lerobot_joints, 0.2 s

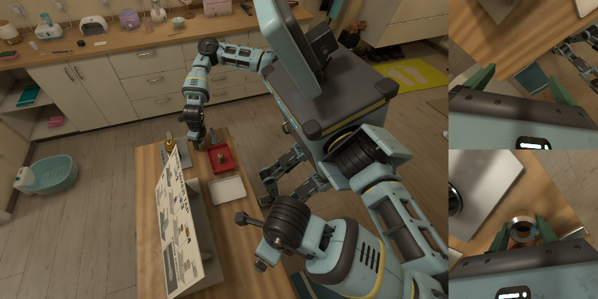R joints 125 41 -117 108 -92 68 98, 478 -211 19, 0 -1 -100, -54 -84 1, 55. L joints 145 77 -98 123 106 -103 -4, 383 371 239, 0 0 -100, -78 -63 0, 110. Torso joints 397. Base. Camera 515 457 825, -15 -59 -80, -96 28 -3
{"right_j1.pos": 124.7, "right_j2.pos": 41.5, "right_j3.pos": -117.1, "right_j4.pos": 107.6, "right_j5.pos": -91.8, "right_j6.pos": 67.7, "right_j7.pos": 97.8, "right_grip.pos": 50, "left_j1.pos": 145.4, "left_j2.pos": 77.1, "left_j3.pos": -98.1, "left_j4.pos": 122.8, "left_j5.pos": 105.9, "left_j6.pos": -102.6, "left_j7.pos": -4.0, "left_grip.pos": 100, "t1.pos": 396.8, "forward.pos": 0.0, "left.pos": 0.0, "turn_left.pos": 0.0}

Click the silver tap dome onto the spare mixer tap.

{"right_j1.pos": 126.7, "right_j2.pos": 42.3, "right_j3.pos": -115.9, "right_j4.pos": 108.8, "right_j5.pos": -90.0, "right_j6.pos": 69.8, "right_j7.pos": 94.1, "right_grip.pos": 40, "left_j1.pos": 145.4, "left_j2.pos": 77.1, "left_j3.pos": -98.1, "left_j4.pos": 122.8, "left_j5.pos": 105.9, "left_j6.pos": -102.6, "left_j7.pos": -4.0, "left_grip.pos": 100, "t1.pos": 396.8, "forward.pos": 0.0, "left.pos": 0.0, "turn_left.pos": 0.0}
